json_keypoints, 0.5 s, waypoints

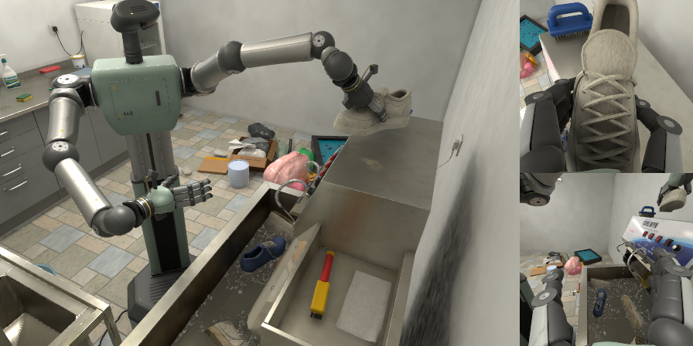R 579 103 695, -55 83 -5, 82 55 15, 126, tips 0 -76 145, 23 75 146, 0 74 147, -23 74 147. L 599 691 857, -10 68 -72, 98 19 3, 66, tips 0 40 144, 23 -42 146, 0 -44 147, -23 -50 146. Camera 1465 24 1298, -79 27 -54, 31 95 1
{"right": {"points": [644.6, 2.9, 700.8, 518.7, 62.5, 683.4, 638.4, 143.1, 705.9], "thumb": [0.0, -75.6, 144.7], "index": [23.0, 74.5, 146.4], "middle": [0.0, 74.3, 146.9], "ring": [-23.0, 74.2, 146.7]}, "left": {"points": [611.1, 608.6, 943.6, 641.0, 698.5, 858.3, 556.2, 682.6, 855.4], "thumb": [0.0, 39.8, 144.2], "index": [23.0, -41.5, 146.4], "middle": [0.0, -44.2, 146.5], "ring": [-23.0, -49.8, 146.2]}}

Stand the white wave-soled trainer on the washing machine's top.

{"right": {"points": [643.6, 1.3, 701.8, 517.9, 61.5, 683.9, 638.1, 141.6, 705.9], "thumb": [0.0, -75.0, 145.3], "index": [23.0, 74.8, 145.9], "middle": [0.0, 74.2, 147.0], "ring": [-23.0, 74.1, 146.7]}, "left": {"points": [634.2, 647.4, 903.2, 655.1, 740.5, 822.3, 585.4, 727.4, 820.2], "thumb": [0.0, 3.5, 133.7], "index": [23.0, -22.3, 143.7], "middle": [0.0, -24.9, 144.2], "ring": [-23.0, -29.8, 144.8]}}
